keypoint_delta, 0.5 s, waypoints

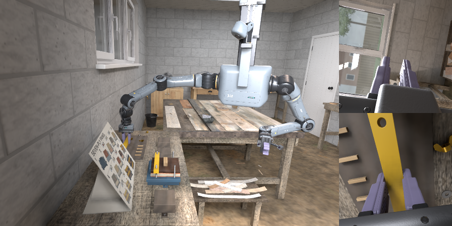R -280 525 1292, -1 100 0, -100 -1 -2, 26. L 551 458 1043, -39 1 -92, 0 100 1, 20. Base. Camera 597, 1 24 97, 100 -3 0

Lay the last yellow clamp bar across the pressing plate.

R649436376477501500527501500 L500500499 B500500500
